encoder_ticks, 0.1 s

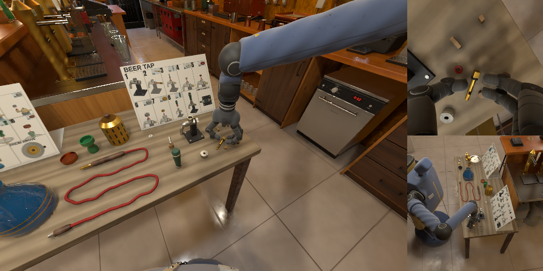R joints 114 27 -114 121 -68 12 -76, 632 -70 18, 0 0 -100, -23 -97 0, 26, tips 0 -25 159, 15 23 160, -15 23 160. Torso joints 480. Head 2 45. Camera 137 -1 538, 71 3 -71, 4 -100 0
3350,2360,745,3422,1269,2184,1184,26,0,-25,159,15,23,160,-15,23,160,480,2073,2557

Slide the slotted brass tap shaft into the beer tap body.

3338,2359,741,3422,1274,2169,1185,26,0,-25,159,15,23,160,-15,23,160,480,2073,2557
